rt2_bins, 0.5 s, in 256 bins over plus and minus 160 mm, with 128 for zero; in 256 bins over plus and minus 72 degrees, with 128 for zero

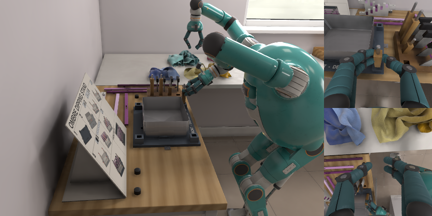R 353 -428 227, 0 -1 -100, -100 0 0, 26, tips 0 -22 145, 12 21 146, -12 21 146. L 448 -52 106, 82 4 -57, 3 -100 -2, 13, tips 0 15 145, 12 -15 146, -12 -15 146. Base. Camera 668 1237 648, -8 -89 -44, -100 7 3

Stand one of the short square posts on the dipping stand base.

0 128 128 128 128 128 128 203 128 128 128 128 128 128 128 128 128 128 128 118 128 128 129 255 128 128 128 128 128 128 128 128 128 128 128 128
